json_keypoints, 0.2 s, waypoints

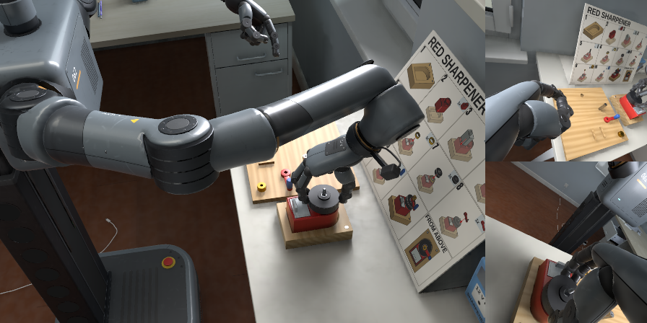R 565 -271 969, 0 0 -100, -96 29 0, 52, tips 16 12 124, 27 80 125, 6 81 125, -14 42 57. L 476 114 1065, -28 -77 -58, -93 7 35, 0, tips 35 -77 94, 30 -110 121, 6 -40 65, -13 -37 60. Base. Camera 389 -866 1690, 3 70 -71, 99 -12 -7
{"right": {"points": [564.1, -271.7, 1089.1, 599.0, -281.8, 969.1, 530.0, -260.6, 969.0], "thumb": [16.5, 11.6, 123.7], "index": [26.5, 79.9, 124.8], "middle": [5.6, 80.5, 124.7], "ring": [-13.5, 42.5, 56.6]}, "left": {"points": [509.0, 205.9, 1134.7, 466.2, 114.6, 1068.9, 484.9, 113.1, 1061.9], "thumb": [35.5, -77.5, 94.3], "index": [29.5, -110.2, 120.5], "middle": [5.6, -39.9, 64.7], "ring": [-13.0, -37.4, 59.7]}, "base": [0.0, 0.0, 0.000]}

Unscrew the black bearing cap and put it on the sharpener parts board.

{"right": {"points": [563.9, -272.1, 1092.0, 596.8, -292.0, 971.9, 531.2, -250.3, 972.2], "thumb": [16.4, 8.5, 123.8], "index": [26.7, 83.2, 124.9], "middle": [5.6, 83.8, 125.0], "ring": [-13.5, 41.5, 56.6]}, "left": {"points": [509.2, 205.5, 1134.3, 466.1, 114.1, 1068.8, 484.8, 112.5, 1061.8], "thumb": [35.5, -77.4, 94.3], "index": [29.4, -110.4, 120.4], "middle": [5.6, -39.9, 64.6], "ring": [-12.8, -37.5, 59.6]}, "base": [0.9, 0.1, -0.001]}
